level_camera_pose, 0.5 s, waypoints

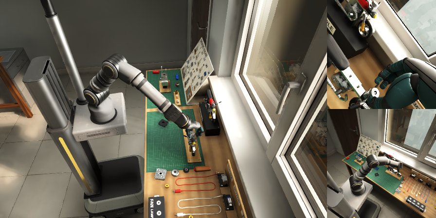R 104 852 719, -1 100 -1, 98 1 22, 24, tips 12 21 104, 20 58 105, 5 58 105. Base. Camera 998, -3 68 73, 100 5 0
R526713430499600499598501522024t500500500i500500500m500500500 B500500500

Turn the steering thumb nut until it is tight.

R526714429500600500527500596024i500501500m500499500
